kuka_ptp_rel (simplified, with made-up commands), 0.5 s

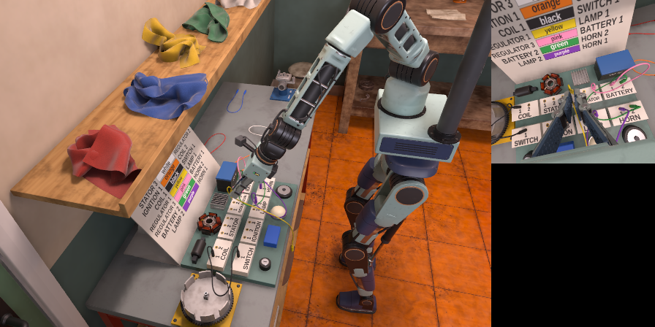R joints -58 44 -13 105 -50 18 97, 496 361 925, 50 0 -86, 0 -100 1, 8. Torso joints 435. Base. Camera 244 1104 1721, 21 -72 -66, -97 -25 -3

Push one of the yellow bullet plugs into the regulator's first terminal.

PTP_REL {A1 -1.94, A2 4.65, A3 -2.83, A4 -1.34, A5 -0.64, A6 -3.36, A7 2.96}
GRIP(0.4)
